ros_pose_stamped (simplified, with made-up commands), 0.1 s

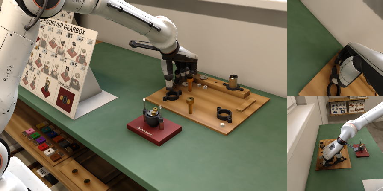R 767 65 10, 0 0 -100, 96 29 0, 7, tips 24 47 155, 25 87 157, 9 62 105, -14 57 94, -30 55 85. Base. Camera -20 -633 566, 58 65 -49, 71 -70 -8
pose: {position: {x: 0.7670, y: 0.0655, z: 0.0100}, orientation: {x: 0.595, y: 0.804, z: 0.002, w: 0.001}}
gripper: {position: 0.0067}
thumb: {thumb_x: 0.0242, thumb_y: 0.0466, thumb_z: 0.1550}
index: {index_x: 0.0251, index_y: 0.0873, index_z: 0.1565}
middle: {middle_x: 0.0088, middle_y: 0.0619, middle_z: 0.1050}
ring: {ring_x: -0.0139, ring_y: 0.0574, ring_z: 0.0938}
little: {little_x: -0.0305, little_y: 0.0553, little_z: 0.0848}
base: {forward: 0.0000, left: 0.0000, turn_left: 0.000}

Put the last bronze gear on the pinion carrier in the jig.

pose: {position: {x: 0.7668, y: 0.0652, z: 0.0098}, orientation: {x: 0.595, y: 0.804, z: 0.002, w: 0.001}}
gripper: {position: 0.0051}
thumb: {thumb_x: 0.0242, thumb_y: 0.0491, thumb_z: 0.1550}
index: {index_x: 0.0250, index_y: 0.0846, index_z: 0.1565}
middle: {middle_x: 0.0087, middle_y: 0.0620, middle_z: 0.1053}
ring: {ring_x: -0.0140, ring_y: 0.0571, ring_z: 0.0935}
little: {little_x: -0.0302, little_y: 0.0554, little_z: 0.0849}
